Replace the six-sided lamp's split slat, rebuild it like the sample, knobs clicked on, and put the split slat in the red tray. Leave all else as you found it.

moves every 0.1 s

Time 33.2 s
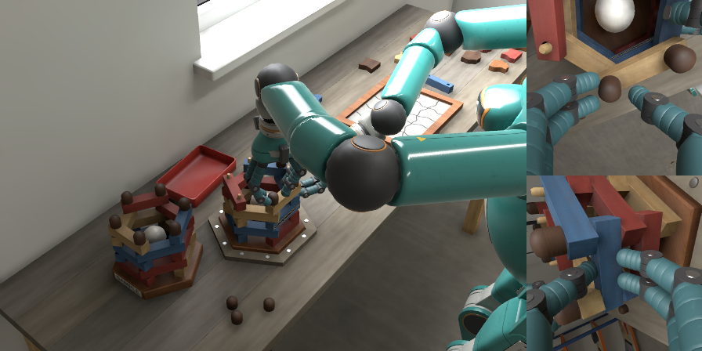C540 R513702486419548468545588518015t500478646i512510644m488510644e599660567 L505691466500600500593500537023t500520645i512480646m488480646e529621396

Lt500496500i500504500m500504500
L497504499t500498501i500503501m500503501
Lt500497501i500504501m500504501
Lt500497500i500504500m500501500
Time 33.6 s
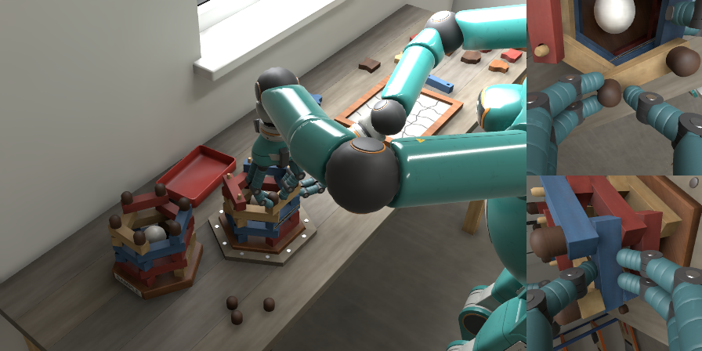C540 R513702486419548468545588518015t500478646i512510644m488510644e599660567 L505691466500600500593500537016t500516645i512484647m488483647e529622396

Lt500496501i500500499m500499500
Lt500495500i500499499
Lt500499499i500503499m500503499
Lt500484492i500516495m500515494
Lt500471482i500527488m500527488
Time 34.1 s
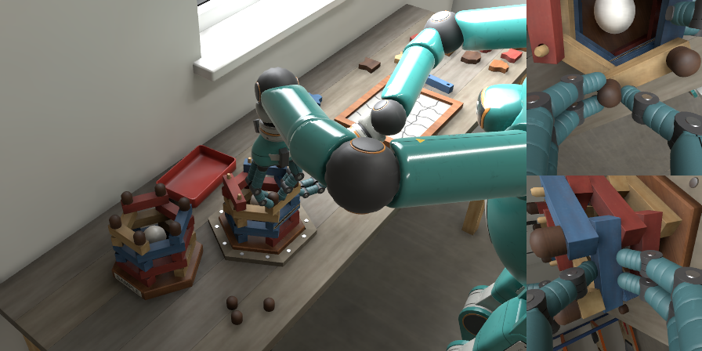C540 R513702486419548468545588518015t500478646i512510644m488510644e599660567 L505692466500600500593500537010t500512644i512486646m488485646e529622396

Lt500464474i500532483m500532483
L497500499t500465475i500530484m500530484
L497496499
L496490499m500528485
